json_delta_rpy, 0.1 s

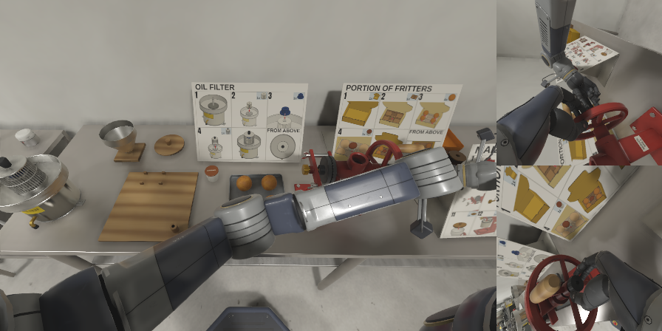R 501 -428 989, 10 99 -12, 58 -15 -80, 26, tips 14 25 124, 23 67 125, 6 66 124, -10 43 56, -22 42 51. L 442 -393 1055, 68 -1 -73, 1 100 0, 12, tips 16 -33 124, 24 -60 125, 8 -60 124, -10 -43 56, -22 -42 51. Base. Head 0 50. Camera 111 -4 1478, 64 0 -77, 0 -100 0

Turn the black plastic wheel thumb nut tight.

{"right": {"grip": 0.29, "thumb": {"thumb_x": -0.5, "thumb_y": -5.3, "thumb_z": 1.0}, "index": {"index_x": 0.1, "index_y": 3.6, "index_z": 0.6}, "middle": {"middle_x": 0.1, "middle_y": 3.1, "middle_z": 0.6}}, "left": {"grip": 0.00}}
